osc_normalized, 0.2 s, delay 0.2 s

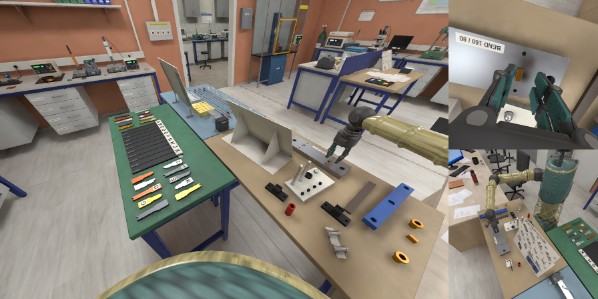R 854 -339 73, 0 0 -100, -64 -77 0, 36. Base. Camera 131 26 613, 72 24 -66, 32 -95 0

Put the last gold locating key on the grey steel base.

[-0.261, -0.188, 0.008, -0.008, 0.006, -0.350, 0.35, 0.000, 0.000, 0.000]
